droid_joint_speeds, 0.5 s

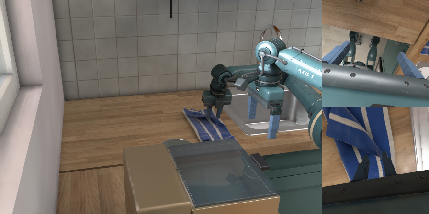R joints -5 108 13 99 -87 98 -77, 371 -535 48, -1 -27 -96, -100 4 0, 30. L joints 141 -11 -110 48 147 -105 57, 408 -82 239, 0 0 -100, 0 -100 0, 110. Torso joints 258. Camera 867 710 687, -19 -89 -41, -98 21 0

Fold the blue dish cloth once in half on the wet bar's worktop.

[0.00, 0.03, 0.02, -0.03, 0.03, 0.02, -0.02, 0.73, 0.00, 0.00, 0.00, 0.00, 0.00, 0.00, 0.00, 0.00, 0.000]
